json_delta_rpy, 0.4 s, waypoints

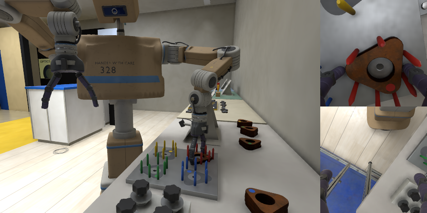R 375 -163 267, 0 0 -100, 0 100 0, 126, tips 0 -74 146, 0 74 147. L 343 284 31, 0 -1 -100, -70 71 0, 92, tips 0 55 146, 0 -54 147. Base. Camera 984 -7 352, -96 21 -17, 21 98 0

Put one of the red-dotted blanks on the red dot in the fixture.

{"right": {"position": {"x": 0.1, "y": 0.0, "z": 0.0}, "rotation": {"roll": 0.0, "pitch": -0.1, "yaw": 0.0}, "index": {"index_x": 0.0, "index_y": -0.1, "index_z": 0.0}}, "left": {"position": {"x": 0.2, "y": -0.1, "z": 6.2}, "rotation": {"roll": 0.4, "pitch": 0.1, "yaw": 0.0}, "grip": 0.84, "thumb": {"thumb_x": 0.0, "thumb_y": 3.7, "thumb_z": 0.0}, "index": {"index_x": 0.0, "index_y": -8.8, "index_z": 0.0}}, "base": {"forward": 0.1, "left": 0.1, "turn_left": 0.0}}
